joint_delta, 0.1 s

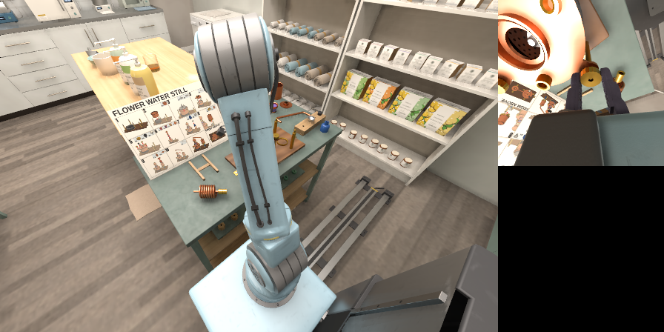R joints 5 20 -31 120 1 51 60, 411 -202 140, 0 0 -100, -89 46 0, 27. Torso joints 418. Base. Camera 0 134 643, 51 -43 -75, -65 -76 0

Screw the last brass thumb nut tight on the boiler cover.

R451513426504540501725473 B500500500
